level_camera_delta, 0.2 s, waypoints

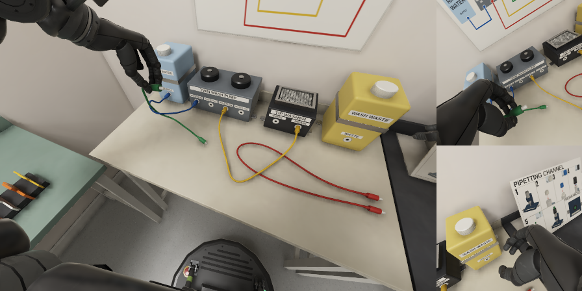R 442 271 225, -31 76 57, 93 13 34, 28, tips 15 25 125, 24 68 125, 6 69 125, -10 40 66, -22 39 59. L -161 212 339, 14 99 -6, -33 -1 -94, 8, tips 14 -34 124, 25 -58 125, 5 -56 125, -10 -43 56, -22 -42 51. Base. Head 12 46. Camera 483, -2 80 60, 100 3 0

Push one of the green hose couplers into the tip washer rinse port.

R500500500500500500500t500500500i500500500m500500500r500500499l501500499 L563485503501498500492t505471488i497514494m500513493r500500500l501500500 B500500500
